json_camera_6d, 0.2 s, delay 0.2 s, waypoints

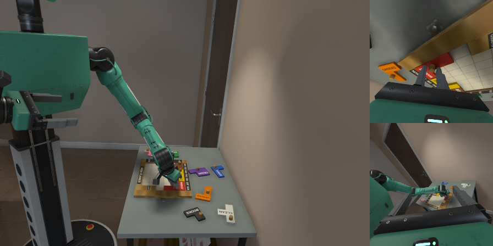R -337 -37 614, 66 -5 75, 64 57 -52, 110. L -52 312 1111, 22 76 61, -74 -28 61, 25. Base. Camera 727, 7 -93 -36
{"right": {"position": [-0.337, -0.037, 0.614], "rotation": [0.404, -0.820, -0.405, 0.638, 0.570, -0.518], "gripper": 0.110}, "left": {"position": [-0.052, 0.312, 1.111], "rotation": [-0.634, 0.588, -0.502, -0.741, -0.278, 0.611], "gripper": 0.025}, "base": [0.000, 0.000, 0.000]}

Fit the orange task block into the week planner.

{"right": {"position": [-0.337, -0.037, 0.615], "rotation": [0.403, -0.821, -0.405, 0.638, 0.569, -0.519], "gripper": 0.110}, "left": {"position": [-0.046, 0.287, 1.101], "rotation": [-0.641, 0.589, -0.492, -0.734, -0.283, 0.618], "gripper": 0.025}, "base": [0.000, 0.000, 0.000]}
